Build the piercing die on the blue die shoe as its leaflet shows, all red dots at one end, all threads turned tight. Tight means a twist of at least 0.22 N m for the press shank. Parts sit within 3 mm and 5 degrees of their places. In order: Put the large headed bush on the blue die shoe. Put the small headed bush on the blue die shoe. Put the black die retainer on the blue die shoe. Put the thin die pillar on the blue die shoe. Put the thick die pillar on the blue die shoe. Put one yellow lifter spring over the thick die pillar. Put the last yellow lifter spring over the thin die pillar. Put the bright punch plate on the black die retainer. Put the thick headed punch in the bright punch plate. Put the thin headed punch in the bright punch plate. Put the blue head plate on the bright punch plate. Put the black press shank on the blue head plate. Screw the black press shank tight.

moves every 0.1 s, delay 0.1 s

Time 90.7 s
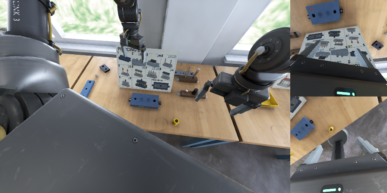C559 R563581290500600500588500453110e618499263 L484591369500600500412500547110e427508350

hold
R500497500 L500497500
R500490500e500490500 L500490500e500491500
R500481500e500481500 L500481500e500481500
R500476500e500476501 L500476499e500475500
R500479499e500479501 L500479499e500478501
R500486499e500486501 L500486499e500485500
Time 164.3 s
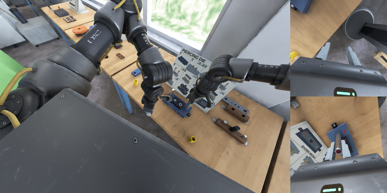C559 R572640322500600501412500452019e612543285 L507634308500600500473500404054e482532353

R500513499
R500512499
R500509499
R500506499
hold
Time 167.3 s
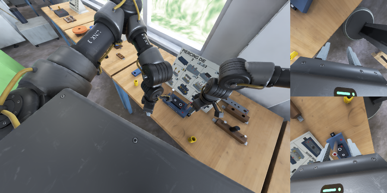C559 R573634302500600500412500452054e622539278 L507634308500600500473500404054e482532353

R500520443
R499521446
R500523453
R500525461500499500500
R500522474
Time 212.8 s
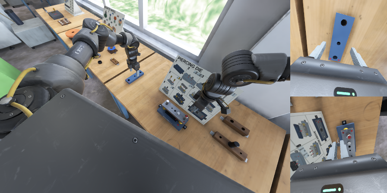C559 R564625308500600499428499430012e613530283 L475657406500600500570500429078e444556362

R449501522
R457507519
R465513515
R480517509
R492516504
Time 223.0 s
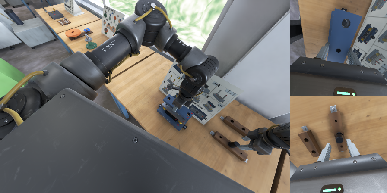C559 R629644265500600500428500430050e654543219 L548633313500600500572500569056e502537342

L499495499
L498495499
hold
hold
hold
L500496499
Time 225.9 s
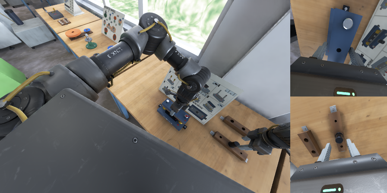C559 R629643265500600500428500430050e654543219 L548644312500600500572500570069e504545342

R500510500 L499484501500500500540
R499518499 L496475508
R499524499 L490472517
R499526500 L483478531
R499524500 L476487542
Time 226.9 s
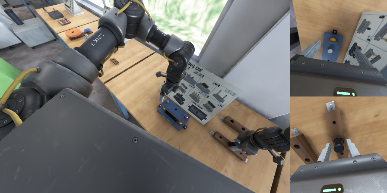C559 R629658265500600500428500430044e654552223 L533633339500600500572500570109e479536355

L471501550500500500500
L472501551e469497509
L473501549e473497507
L477500541e478497505
L483500530
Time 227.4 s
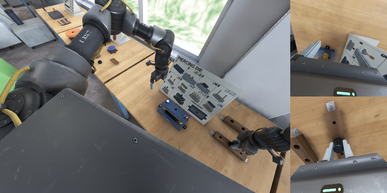C559 R629658265500600500428500430028e654552223 L520634362500600500572500570109e465535359

L491500517
hold
hold
hold
hold
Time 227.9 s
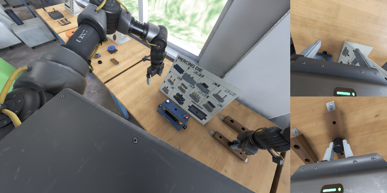C559 R629658265500600500428500430028e654552223 L516634368500600500572500570109e463535359

hold
R499499500 L500500500
hold
hold
L500500500
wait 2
R500492500
R499483500
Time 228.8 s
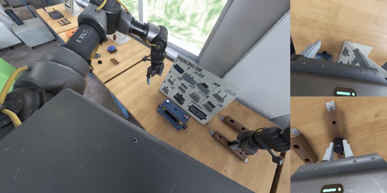C559 R629657265500600500428500430028e654552223 L516634368500600500572500570109e463535359

R496472502500498500500
R490464505500495500500
R477462514500490500500
R465466521500486500500
R454471528500483500500
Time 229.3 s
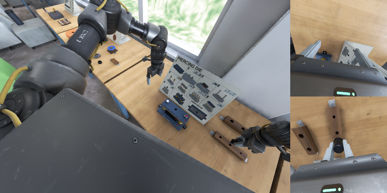C559 R621643270500600500436500423028e653544227 L516634368500600500572500570109e463535360

R451476530500483500500e483480553
R449478531500483500500
R449479530500483500500
R448480530500483500500
R449480530500483500500
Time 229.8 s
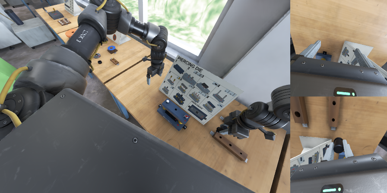C559 R598632283500600500460500408028e642536253 L516634368500600500572500570109e463535359

R449480531500484500500
R449479531500484501500e461483545
R448479530500483501500e458481542
R448479530500483500500e457481539
R448480530500483500500e454484537
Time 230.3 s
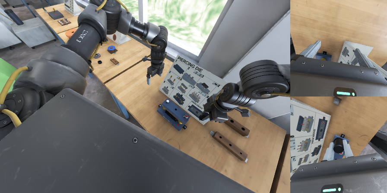C559 R574623298500600500487500401028e623528274 L516634368500600500572500570109e463535359

R450483530500483500500e453487533
R451488530500482500500e454491530
R455496527501482500500e457497526
R464508521501483500500e465506522
R475519514500485501500e475514517
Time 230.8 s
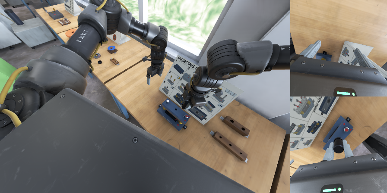C559 R552619310501600500515500401028e602525288 L517634368500600500572500570109e464535359

R487523507500490501500
R496519503
R501512500501499500500
R501506500
R500502499
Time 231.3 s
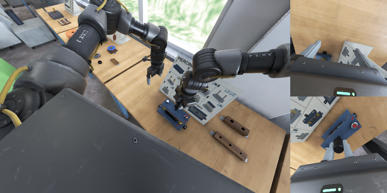C559 R548628313500600500524500403028e598531291 L516635368500600500572500570109e463535359

hold
hold
hold
R501501500
R501502499
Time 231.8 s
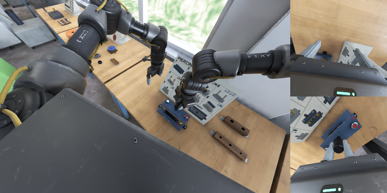C559 R548628312500600500524500403028e599531291 L516635368500600500572500570109e463535359

R500505499
R500507499
R500510500
R500511500
R500512500
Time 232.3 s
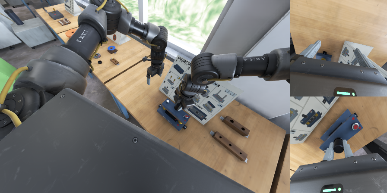C559 R549632312500600500524500403028e599535292 L516635368500600500572500570109e463535359

R500512499
R500509499
R500506500
R500503500
hold
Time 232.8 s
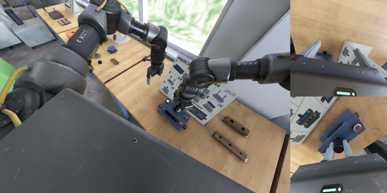C559 R549636313500600500524500403028e598537293 L517635368500600500572500570109e463535359

hold
R500503500500515500500
R500503500500532500500
R500503500500547500500
R500503500500555500500
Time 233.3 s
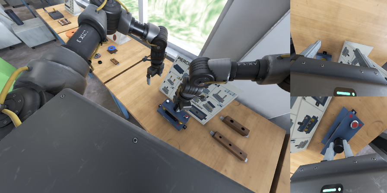C559 R549636313500600500492500400028e599539292 L517635368500600500572500570109e463536359

R500503500500560500500e501508500
R500503500500561500500e497499501
R500503500500561500500
R500503500500561500500
R500503501500561500500e500501500
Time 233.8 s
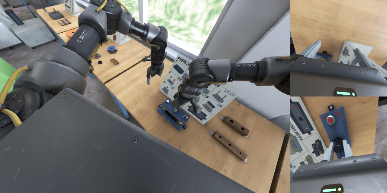C559 R549636312500600500413500451028e600542292 L517635368500600500572500570109e464536359

R500503501500561500500e497499501
R500503501500561500500
R500503501500561500500e501503500 L500500501
R501503501500561500500e500499500
R501503501500561500500
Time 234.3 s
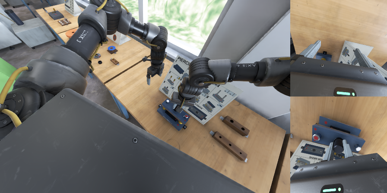C559 R548635312500600500411500546028e599540293 L517634368500600500572500570109e463535359

R501503501500561500500e501505500
R501503501500562500500e500499500
R501503500500562500500
R501503500500562500500
R501503500500561500500e502503500
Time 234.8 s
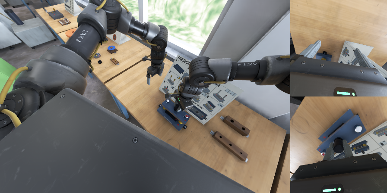C559 R549635312500600500489500599028e600541292 L517634368500600500572500570109e464535359

R501503500500561500500e498498501
R501503500500561500500
R501503500500561500500e501505500
R501503500500561500500e500500500
R501503500500560500500e500499500
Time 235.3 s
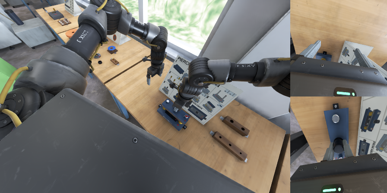C559 R548636313500600500577500564028e600542292 L517635368500600500572500570109e464536359

R501503500500555500500
R501503500500546500500
R501503500500529500500
R501503500500513500500
hold
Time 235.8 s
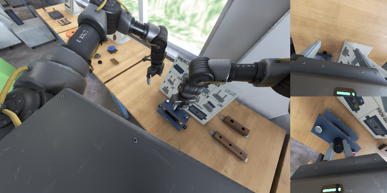C559 R548636313500600500600500508028e600543292 L517634368500600500572500570109e463535359

hold
R500504500500500500511
hold
hold
R501502500
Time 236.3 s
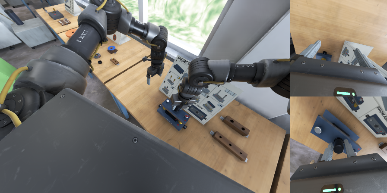C559 R548637313500600500600500507039e600544292 L517634368500600500572500570109e463535359

R501499499500498500500
R500499499500485500500
R500499499500469500500e499492500
R500500500500454500500
R500500500500445500500
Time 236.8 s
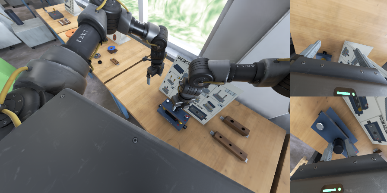C559 R549636312500600500592500540039e600541292 L516634368500600500572500570109e463535359

R500500500500441500500e496488501
R500500500500439500500
R500500500500440500500
R499500500500440500500e494488501
R500500500500439500500
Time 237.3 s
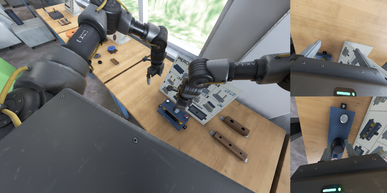C559 R548637312500600500518500598039e597537293 L517634368500600500572500570109e463535359

R500499500500439500500
R500499500500439500500e495488500
R500500499500440501500
R500500499500440500500
R500500499500439500500e493486500
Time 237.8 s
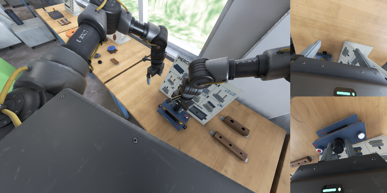C559 R549637312500600500428500569039e595531293 L517634368500600500572500570109e463535359

R500500500500440500500
R500500500500440500500
R500500500500440500500
R500499500500440500500e491488500
R501500500500439500500
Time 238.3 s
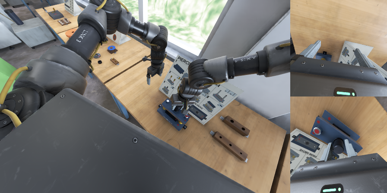C559 R549637312500600500403500478039e590526293 L517634368500600500572500570109e463535359

R500500500500439501500e495493500
R499500500500440501500e500498500
R500499500500439500500
R500500500500440500500e501502500
R500500499500440500500
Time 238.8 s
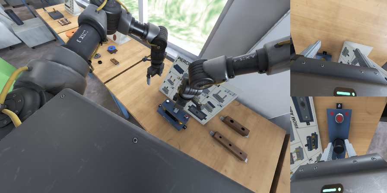C559 R548637312500600500466500406039e588524293 L517635368500600500572500570109e463535359

R500500500500447500500
R500499500500455500500e503503500
R500500500500472500500
hold
hold
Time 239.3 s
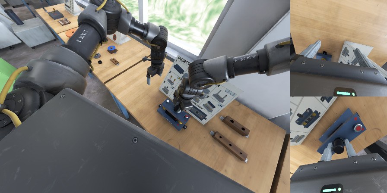C559 R549637312500600500527500404039e590525293 L517634368500600500572500570109e463535359

R500500500500500500479
hold
hold
hold
hold
hold
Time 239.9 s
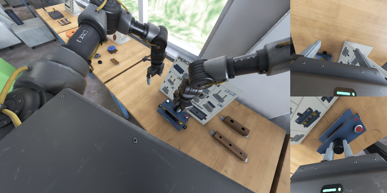C559 R549637312500600500527500404027e590525293 L517634368500600500572500570109e463535359

R500500500500503500500
R500500500500516500500
R500500500500531500500
R500500500500546500500
R500500500500555500500
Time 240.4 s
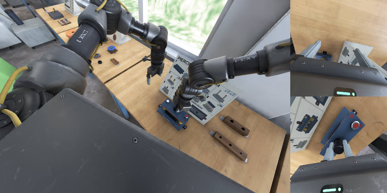C559 R549637312500600500493500400027e591527293 L517634368500600500572500570109e463535359

R500500500500560500500
R500500500500561500500
R500500500500561500500
R500500501500561500500e505511500
R500500501500562500500
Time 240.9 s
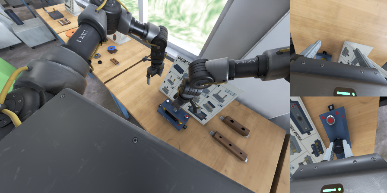C559 R549637312500600500413500451027e596533293 L517634368500600500572500570109e463535359

R500500501500561500500
R500500501500561500500
R500500501500561500500e505508499
R500500501500561500500
R500500501500562500500
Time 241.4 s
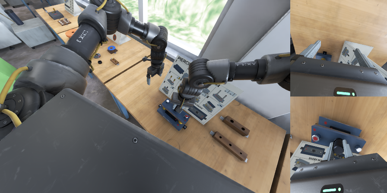C559 R548637312500600500412500547027e598538293 L517634368500600500572500570109e463535359

R501500501500561500500
R501500501500561500500
R501500500500560500500e504509499
R501500500500561500500e500497500
R501500500500561500500
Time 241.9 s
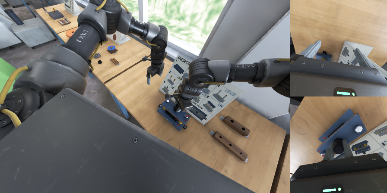C559 R548637312500600500491500600027e600542292 L517634368500600500572500570109e463535359

R501500500500561500500e499501500
R501500500500560500500e499500500
R501500500500561500500e500496500
R501500500500562500500
R501500500500561500500
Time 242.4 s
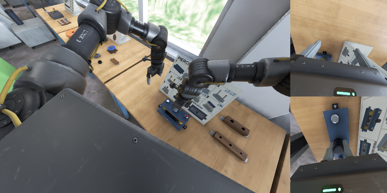C559 R548637312500600500579500562027e600542292 L517634368500600500572500570109e464535359

R501500500500555500500e504509499
R501500500500545500500
R501500499500528500500
R500500499500512500500
hold
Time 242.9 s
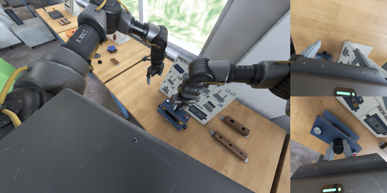C559 R549637312500600500600500504027e601545292 L517634368500600500572500570109e464535359

R500500499500500500500
hold
R500500499500500500511
hold
hold
hold
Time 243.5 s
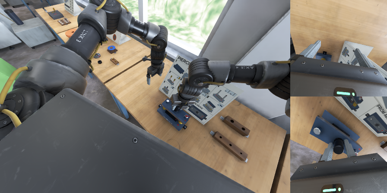C559 R548637312500600500600500504038e601545292 L517634368500600500572500570109e463535359

R500500500500492500500
R500500500500477500500
R500499500500460500500e497489501
R500499500500448500500
R500499500500442500500
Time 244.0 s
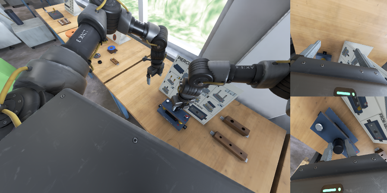C559 R548637312500600500593500538038e600543292 L517635368500600500572500570109e463535359

R500501500500440500500
R500500500500439500500e497488500
R500500500500439500500
R500499500500439500500
R500499500500439500500
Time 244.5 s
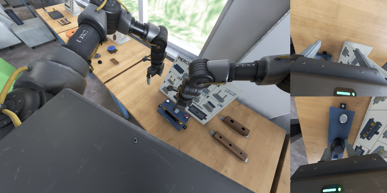C559 R549637312500600500520500598038e598537292 L516634368500600500572500570109e463535359

R500500500500439500500e494487501
R500500500500439500500
R500499500500439500500
R500500499500439500500
R500499500500439500500e491487501
